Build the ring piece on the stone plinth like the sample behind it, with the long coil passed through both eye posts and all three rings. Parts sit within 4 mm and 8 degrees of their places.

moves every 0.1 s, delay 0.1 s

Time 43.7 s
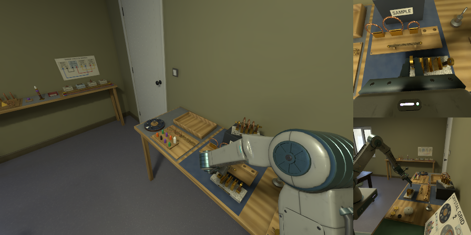C532 R559656370550573547567501426011e557546290

R500517499
R500511499
R500507500
R500506500
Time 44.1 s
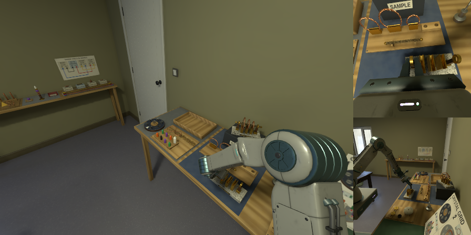C532 R559662370550573547567502426011e557550294

R500504500
hold
hold
R500499500
R500495500
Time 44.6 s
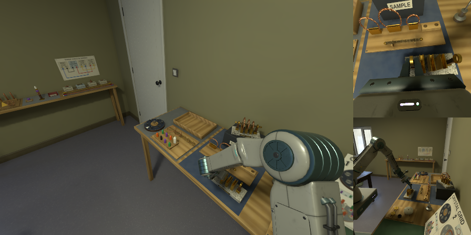C532 R559663371550573547567502426011e556550295

R500490500
R500489499
R500492500
hold
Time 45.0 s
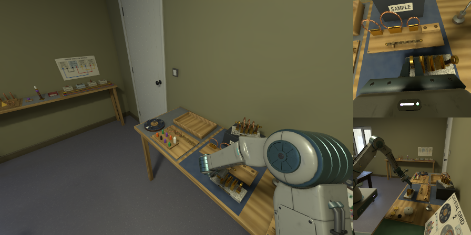C532 R559659370549573547567502426011e557549293

hold
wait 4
R501504500
R501508500500501499500
R501509500
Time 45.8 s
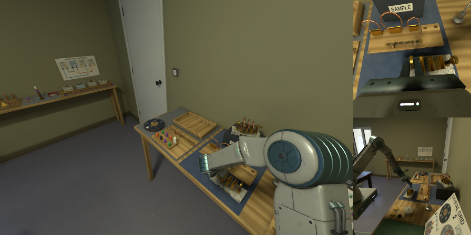C532 R559660370550573547567502426011e557548292

R500507500
R500506500
R500506500
R500504500
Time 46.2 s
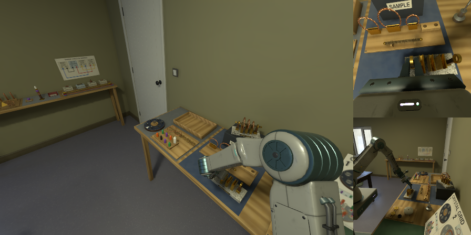C532 R559663371551573546567501425011e556551295

R500504500
hold
hold
R500502500
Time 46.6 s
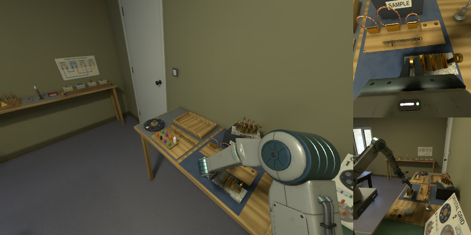C532 R559664370551573546567501425011e556551295

R500505500
R500507500
R500506500
R500504500
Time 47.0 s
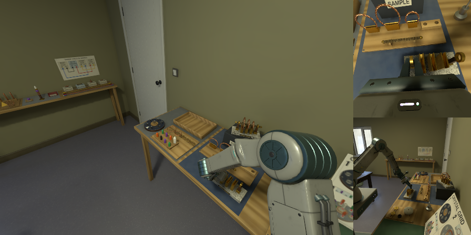C532 R559666370551573546567501425011e556552297

R500502500500500500510
R500500500500500500507
hold
hold
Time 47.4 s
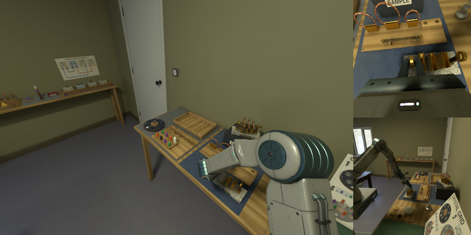C532 R559667370551573546567501425018e556553297

R500500500
hold
hold
R498493497
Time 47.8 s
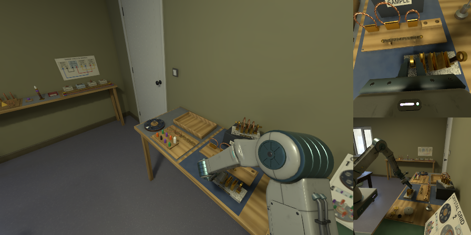C532 R559667370551573546567501425018e556553297

R495484495500499500500
R494471493500497500500
R497464494500495500504
R508465502500490501500
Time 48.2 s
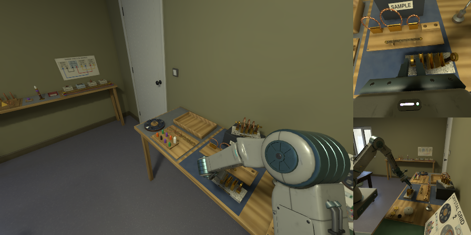C532 R558659368550573548569501427018e556549293

R520472510500484501506
R529478516500481500500
R530481517499480500500
R527486517499480500500
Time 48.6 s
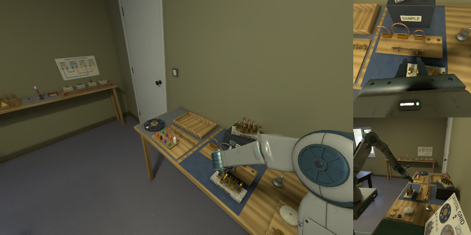C532 R566647373537573557583501444025e560541282

R526490516500480500503
R523495514500480500500
R521498513500481500500
R519501512500481500500
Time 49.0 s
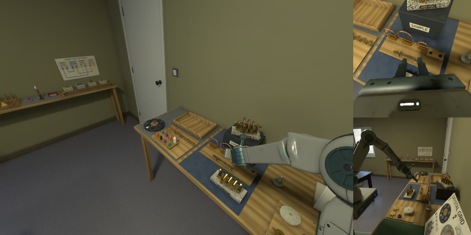C532 R576644379520573565595501470028e567539277

R519503512500480500500
R519504511500480501500
R518506510500480501500
R516508510500480500500
